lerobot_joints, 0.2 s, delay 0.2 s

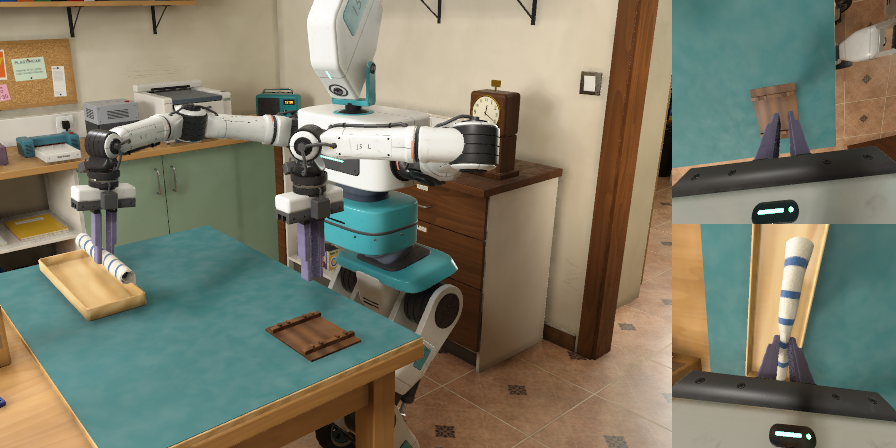R joints 101 20 -103 49 -80 84 -60, 649 -211 877, 12 0 -99, -99 4 -12, 16. L joints 121 55 -110 112 108 -89 -39, 410 251 916, 0 0 -100, -100 6 0, 14. Torso joints 255. Base. Camera 1140 1180 1414, -62 -72 -32, -76 65 -1
{"right_j1.pos": 100.8, "right_j2.pos": 20.5, "right_j3.pos": -103.0, "right_j4.pos": 49.2, "right_j5.pos": -79.7, "right_j6.pos": 83.6, "right_j7.pos": -59.9, "right_grip.pos": 12, "left_j1.pos": 121.2, "left_j2.pos": 54.6, "left_j3.pos": -110.2, "left_j4.pos": 112.2, "left_j5.pos": 108.4, "left_j6.pos": -89.1, "left_j7.pos": -38.9, "left_grip.pos": 11, "t1.pos": 255.0, "forward.pos": 0.0, "left.pos": 0.0, "turn_left.pos": 0.0}

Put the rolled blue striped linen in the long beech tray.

{"right_j1.pos": 98.4, "right_j2.pos": 21.5, "right_j3.pos": -103.0, "right_j4.pos": 42.2, "right_j5.pos": -81.0, "right_j6.pos": 81.1, "right_j7.pos": -67.7, "right_grip.pos": 11, "left_j1.pos": 121.2, "left_j2.pos": 54.6, "left_j3.pos": -110.2, "left_j4.pos": 112.2, "left_j5.pos": 108.4, "left_j6.pos": -89.1, "left_j7.pos": -38.9, "left_grip.pos": 11, "t1.pos": 255.0, "forward.pos": 0.1, "left.pos": 0.0, "turn_left.pos": 0.0}
